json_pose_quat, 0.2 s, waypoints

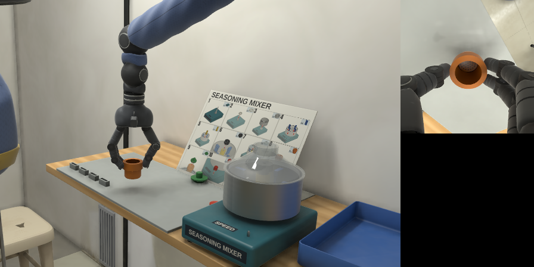R 719 -4 101, 0 1 -100, -52 85 0, 51, tips 0 -37 176, 15 36 178, -15 37 178. Base. Camera -326 -744 523, 87 43 -25, 46 -89 5
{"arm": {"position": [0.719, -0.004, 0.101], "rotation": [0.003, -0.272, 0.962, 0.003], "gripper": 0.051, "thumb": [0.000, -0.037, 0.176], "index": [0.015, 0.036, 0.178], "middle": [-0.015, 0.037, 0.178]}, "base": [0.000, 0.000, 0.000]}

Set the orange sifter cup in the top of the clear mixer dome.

{"arm": {"position": [0.714, -0.058, 0.136], "rotation": [0.001, -0.272, 0.962, 0.003], "gripper": 0.036, "thumb": [0.000, -0.025, 0.174], "index": [0.015, 0.027, 0.177], "middle": [-0.015, 0.027, 0.177]}}
